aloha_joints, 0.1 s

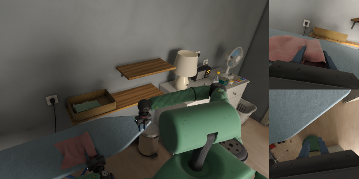R joints 91 53 -101 126 -96 81 73, 612 -189 83, 0 0 -100, 0 -100 0, 29. L joints 64 50 -112 127 -42 -88 -70, 661 178 -2, 100 0 0, 0 -100 -1, 57. Torso joints 724. Base. Camera -119 344 975, 72 -45 -53, -50 -86 4
[1.116, 0.875, -1.950, 2.213, -0.735, -1.539, -1.219, 0.52, 1.594, 0.918, -1.767, 2.196, -1.674, 1.420, 1.282, 0.26, 0.724, 0.000, 0.000, 0.000]

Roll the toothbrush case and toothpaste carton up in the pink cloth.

[1.114, 0.876, -1.947, 2.214, -0.730, -1.536, -1.212, 0.50, 1.594, 0.918, -1.767, 2.196, -1.673, 1.420, 1.282, 0.26, 0.724, 0.000, 0.000, 0.000]
